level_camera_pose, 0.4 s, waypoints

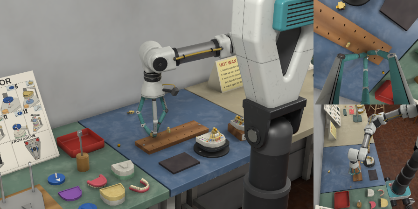R -19 834 1578, 1 100 0, -80 0 -60, 6, tips 0 -3 198, 12 5 199, -12 6 199. Base. Camera 869, 0 42 91, 100 1 0
R495708644501600500420500440006t500500500i500500500m500500500 B500500500

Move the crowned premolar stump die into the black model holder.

R502702642501600499443500418000t500503499i490497496m512497496
